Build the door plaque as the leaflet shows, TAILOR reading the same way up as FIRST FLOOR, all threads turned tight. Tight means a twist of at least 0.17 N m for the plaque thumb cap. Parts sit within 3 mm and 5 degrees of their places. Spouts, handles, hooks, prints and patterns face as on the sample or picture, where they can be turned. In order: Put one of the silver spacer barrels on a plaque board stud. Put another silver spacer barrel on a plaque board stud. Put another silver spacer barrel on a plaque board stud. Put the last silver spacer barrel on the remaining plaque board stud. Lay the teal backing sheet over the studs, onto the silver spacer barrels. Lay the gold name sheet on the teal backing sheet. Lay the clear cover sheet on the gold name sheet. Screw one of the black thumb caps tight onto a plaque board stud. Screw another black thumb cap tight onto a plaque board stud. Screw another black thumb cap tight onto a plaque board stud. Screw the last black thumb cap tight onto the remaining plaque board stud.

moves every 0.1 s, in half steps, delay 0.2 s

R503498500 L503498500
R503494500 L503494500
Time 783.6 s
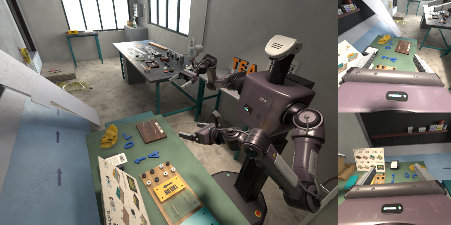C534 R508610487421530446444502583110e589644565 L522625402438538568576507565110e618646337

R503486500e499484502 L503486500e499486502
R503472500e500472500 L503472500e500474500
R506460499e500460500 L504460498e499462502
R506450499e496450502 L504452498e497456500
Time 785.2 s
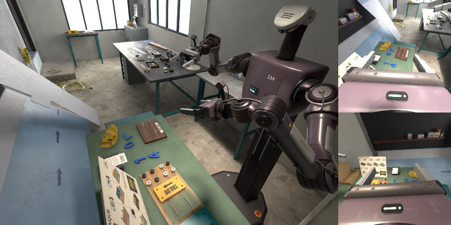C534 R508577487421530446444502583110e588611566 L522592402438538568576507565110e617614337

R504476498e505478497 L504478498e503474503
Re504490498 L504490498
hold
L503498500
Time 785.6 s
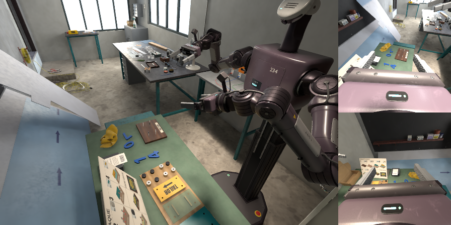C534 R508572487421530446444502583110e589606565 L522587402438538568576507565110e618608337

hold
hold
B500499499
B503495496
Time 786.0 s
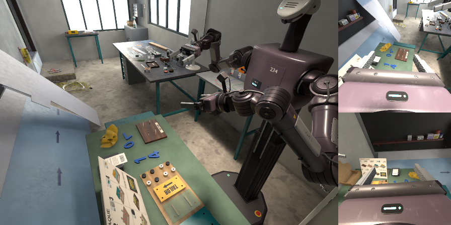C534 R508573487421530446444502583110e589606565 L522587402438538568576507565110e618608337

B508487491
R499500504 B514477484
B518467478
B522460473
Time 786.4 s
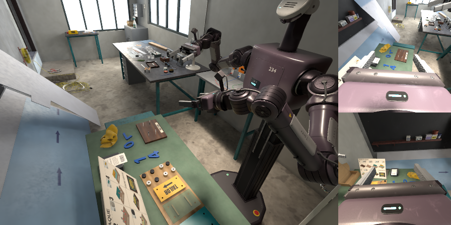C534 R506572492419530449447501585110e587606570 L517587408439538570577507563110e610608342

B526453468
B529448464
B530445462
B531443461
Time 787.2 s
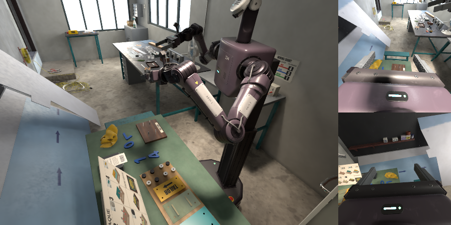C534 R480572560410530467466502594110e577607616 L472587475456538581589507545110e550608388

B526453468
B523460472
B518467477
B513476483
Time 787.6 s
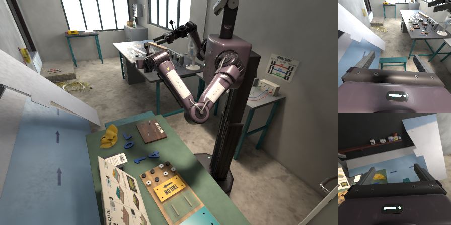C534 R473573593408530476476502597110e576606638 L457587509464539585593507536110e526608414

B509485489
B504494495
hold
hold
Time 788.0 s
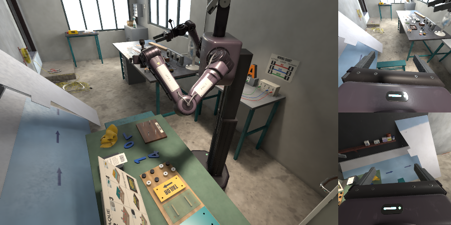C534 R472573605407530480479502598110e576606647 L453587522468539586594507532110e518608423

hold
hold
hold
L500500503
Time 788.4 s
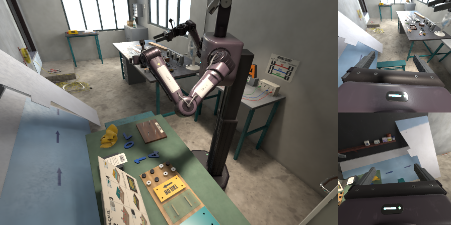C534 R472572603407530480479502598110e576606646 L453587520467538587594507532110e518608424

L500506497498498499500
L495518493498494496500e504496493
R505496494 L489534491496488492500e510494485
L483552489495482488500e511490480
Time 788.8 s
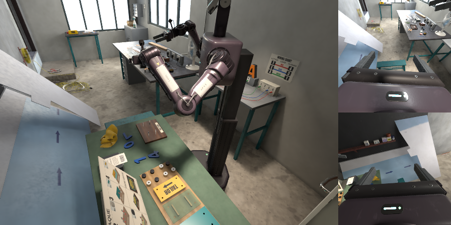C534 R472572604407530480479502598110e576606646 L452589521466540585594506534110e519608423

L479570488493478484500e515490476
L475586480492472481500e519486474
L476600470491466480500e524484468
L480616455491462477500e526478465
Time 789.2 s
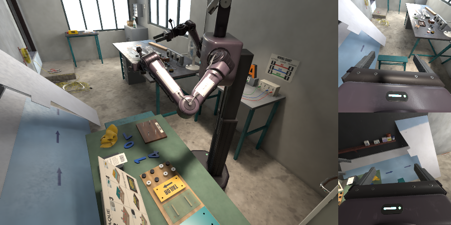C534 R472572604407530480479502598110e576606646 L447604518458548577587497549110e522605418

L485628439492456475500e530478463
L492638421492452475500e535478464
L503644404492448475500e538474464
L516644386491444477500e541474466
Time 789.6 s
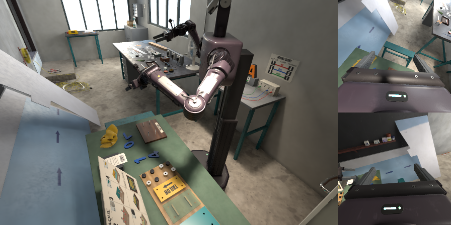C534 R472572604407530480479502598110e576606646 L443633505447562557565487575110e529601409

L531642373489442478500e541470466
L549636362491440480500e540468470
L561622353491440482500e544470471
L574610349491442485500e543470476
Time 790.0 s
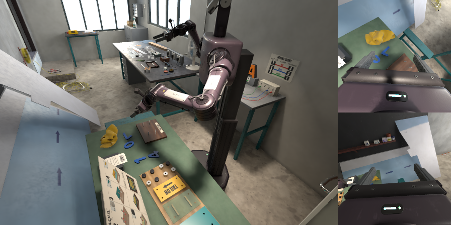C534 R472572603407530480479502598110e576606646 L449664478439575527524485596110e539594401

L586594351489444488500e542470477
L590578359489446491500e538474482
L591560373491450492500e534476487
L588546386489456494500e530478488
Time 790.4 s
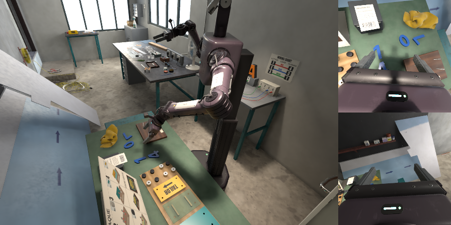C534 R472572603407530480479502598110e576606646 L467685446442581496480491598110e549587396

L580534405491464495500e525482492
L566522425491472498500e518484494
L549512447493480499500
L531506468496488499500
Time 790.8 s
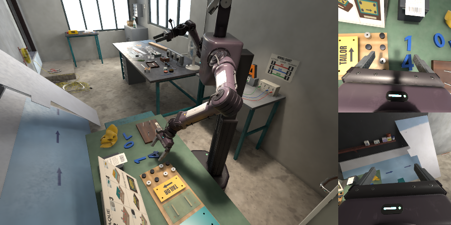C534 R472572603407530480479502598110e576606646 L484693424449582475453498589110e555582394

L516504487498494499500
hold
hold
hold
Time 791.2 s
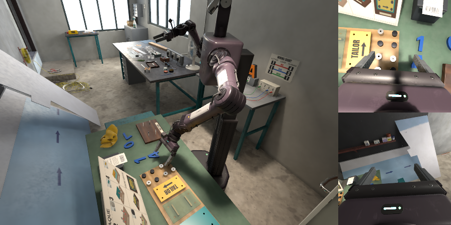C534 R472572603407530480479502598110e576606646 L488694420451582470448500586110e556581394

hold
hold
L503496500
hold
L503498500
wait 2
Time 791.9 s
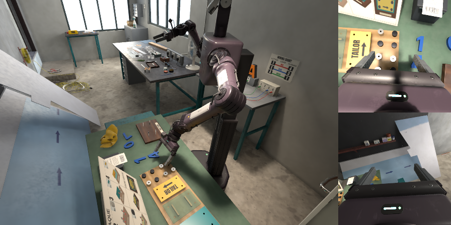C534 R472572603407530480479502598110e576606646 L488694420451582470448500586110e557581394

L503512500500500500460
L503526500500500500460
L503544497500500500460
L503554497500500500460
L501548498500502500460
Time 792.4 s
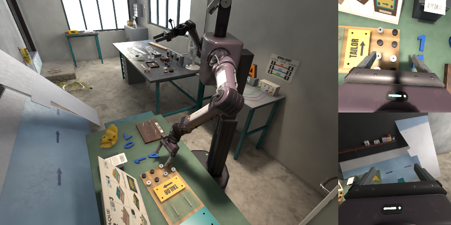C534 R472572603407530480479502598110e576606646 L488700420451582470448500586089e554584395

L501534498502500501464
L503516500
hold
hold
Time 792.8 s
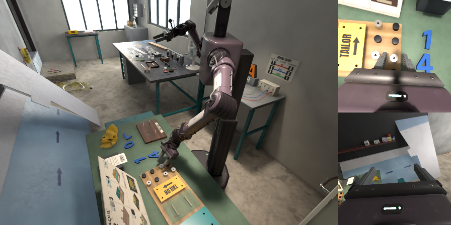C534 R472572603407530480479502598110e576606646 L488708419451582471448499586038e551589396

hold
hold
L502506501497502500500
L503514500
L503518500
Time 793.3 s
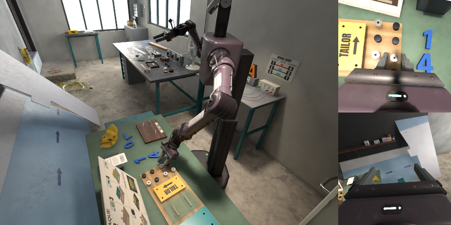C534 R472572603407530480479502598110e576606646 L488708419451582471448500586038e550590397

L501518498
L502518501
L502514501
L503508500
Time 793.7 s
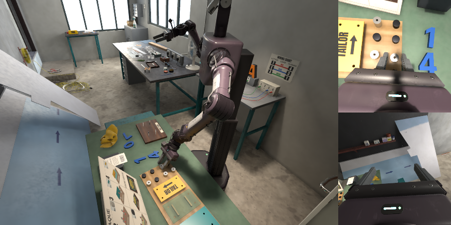C534 R472572603407530480479502598110e576606646 L488712419451582470449501586038e549593398

hold
hold
L502498501500500500476
hold
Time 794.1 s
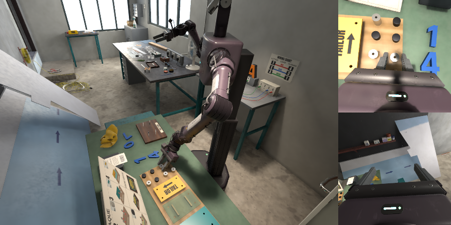C534 R472572603407530480479502598110e576606646 L488714419451582470449500586038e548594398

hold
hold
hold
hold
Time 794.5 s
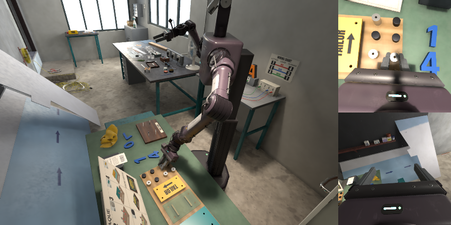C534 R472572603407530480479502598110e576606646 L488714419451582470449501586024e548594398

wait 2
L503480500
L502458501500504500500
L500430503500514500500
L497412513500524500500
L493422546500530500500
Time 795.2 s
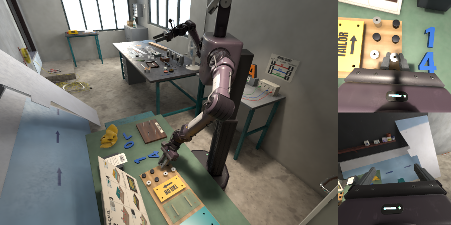C534 R472572603407530480479502598110e576606646 L488708420450582472451501587024e552587396

L488446581502532501500
L483472603502532501500
L480490610500532500500
L482498614500534500500
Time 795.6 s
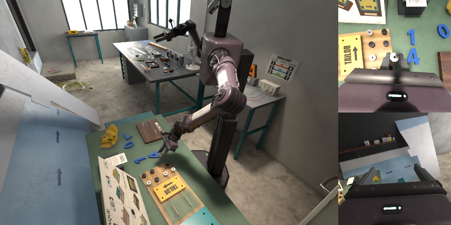C534 R473572603407530480479502598110e576606646 L486693432445582484472500596024e555583394

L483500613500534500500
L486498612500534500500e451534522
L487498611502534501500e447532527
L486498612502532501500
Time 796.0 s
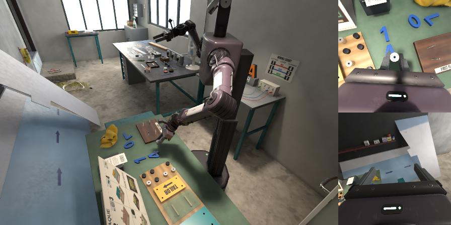C534 R472572603407530480479502598110e576606646 L481693457443582498497501600024e546591398

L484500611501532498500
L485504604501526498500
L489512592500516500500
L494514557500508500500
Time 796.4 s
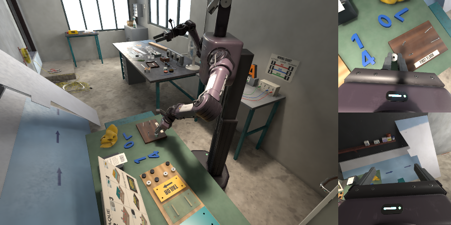C534 R472572603407530480479502598110e576606646 L477693481444582512521500598014e535599406

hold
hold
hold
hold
